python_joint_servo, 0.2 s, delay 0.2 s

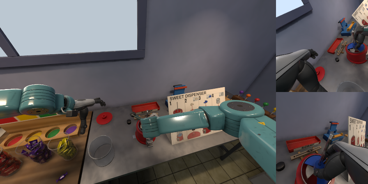R joints 86 20 -104 109 34 -93 150, 509 -55 118, 29 29 -91, 70 -72 0, 13, tips 15 26 124, 15 63 125, 7 45 63. L joints 123 66 -119 131 67 -49 66, 449 201 241, -4 -20 -98, -98 21 0, 96, tips 15 35 107, 21 -128 108, 4 -129 109. Torso joints 306. Base. Camera 157 0 598, 82 0 -58, 0 -100 0
right.servo_j([1.501, 0.344, -1.814, 1.896, 0.586, -1.625, 2.613])
right.gripper.move(0.013)
right.move_thumb(0.015, 0.026, 0.124)
right.move_index(0.015, 0.063, 0.125)
right.move_middle(0.007, 0.045, 0.063)
left.servo_j([2.153, 1.146, -2.079, 2.280, 1.171, -0.861, 1.153])
left.gripper.move(0.096)
left.move_thumb(0.015, 0.035, 0.107)
left.move_index(0.021, -0.128, 0.108)
left.move_middle(0.004, -0.129, 0.109)
torso.move(0.306)
base.move(0.000, 0.000, 0.000)

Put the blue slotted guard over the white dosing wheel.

right.servo_j([1.501, 0.344, -1.815, 1.895, 0.586, -1.624, 2.613])
right.gripper.move(0.017)
right.move_thumb(0.015, 0.023, 0.124)
right.move_index(0.015, 0.066, 0.125)
left.servo_j([2.120, 1.200, -2.121, 2.316, 1.195, -0.787, 0.888])
left.move_thumb(0.015, 0.034, 0.108)
left.move_middle(0.004, -0.128, 0.110)
